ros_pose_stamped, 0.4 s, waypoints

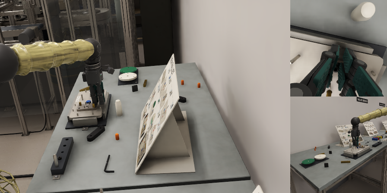R 654 -399 73, 1 0 -100, -54 -84 0, 11. Base. Camera 227 -1653 672, 42 80 -42, 86 -50 -8
pose: {position: {x: 0.6542, y: -0.3986, z: 0.0733}, orientation: {x: -0.960, y: 0.281, z: -0.003, w: 0.001}}
gripper: {position: 0.0107}
base: {forward: 0.0000, left: 0.0000, turn_left: 0.000}

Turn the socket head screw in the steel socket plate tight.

pose: {position: {x: 0.6542, y: -0.3995, z: 0.0737}, orientation: {x: -0.945, y: 0.326, z: -0.003, w: 0.001}}
gripper: {position: 0.0003}
